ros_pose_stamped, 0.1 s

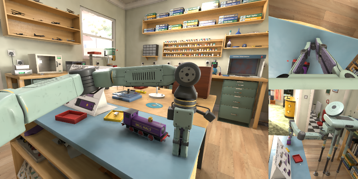R 669 -218 19, 0 0 -100, -97 -24 0, 14. Base. Camera 258 -315 294, 80 56 -20, 57 -82 2
pose: {position: {x: 0.6694, y: -0.2183, z: 0.0191}, orientation: {x: 0.787, y: -0.616, z: 0.001, w: 0.001}}
gripper: {position: 0.0137}
base: {forward: 0.0000, left: 0.0000, turn_left: 0.000}

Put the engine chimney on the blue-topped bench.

pose: {position: {x: 0.6697, y: -0.2181, z: 0.0181}, orientation: {x: 0.788, y: -0.616, z: 0.000, w: 0.000}}
gripper: {position: 0.0259}
